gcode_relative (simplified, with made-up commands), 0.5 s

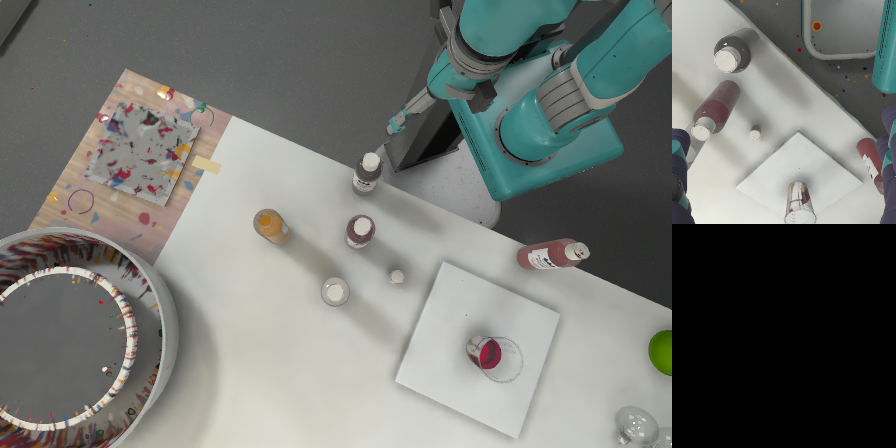R 59 -313 1173, 0 0 -100, 0 100 0, 106, tips 0 -63 122, 10 62 123, -10 62 123. Camera 215 -517 1611, -15 7 -99, 35 94 1

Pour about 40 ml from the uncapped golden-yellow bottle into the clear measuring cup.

G91 G1 X-7.4 Y-17.6 Z-11.3 A-4.3 B5.5 C6.4 S86.1
M100 (thumb) 0.0 13.1 0.3
M100 (index) 0.0 -13.2 0.3
M100 (middle) 0.0 -13.2 0.3
